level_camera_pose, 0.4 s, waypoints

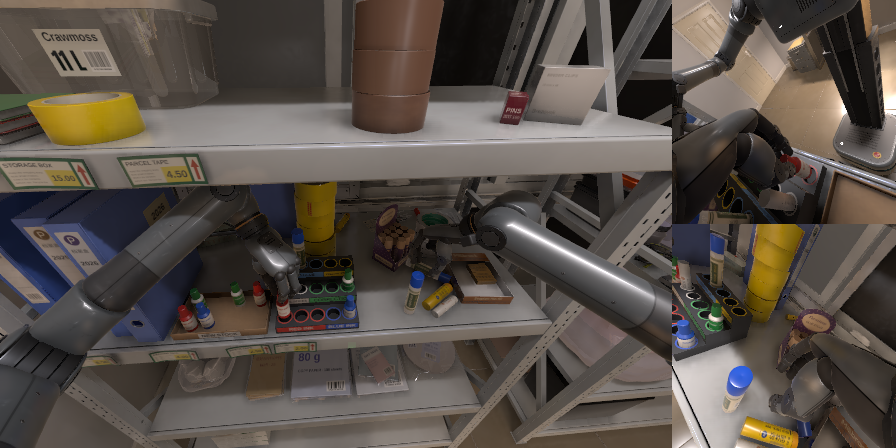R 212 431 437, -16 98 -9, -48 0 87, 35, tips 17 22 123, 26 73 125, 6 72 125, -13 40 66. L -118 425 349, 3 100 -2, -82 4 57, 8, tips 17 -33 123, 24 -58 124, 6 -57 125, -14 -42 56. Base. Camera 1534, 0 58 81, 100 0 0
R553608359484598491452500587035t500500500i500500500m500500500r500500500 L471606337503600498418504557008t500500500i500500500m500500500r500500500 B500500500

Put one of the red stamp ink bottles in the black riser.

Rt500501500m500499500r500501499 L471608338502600499419502559000t501485495i499508497m500507497
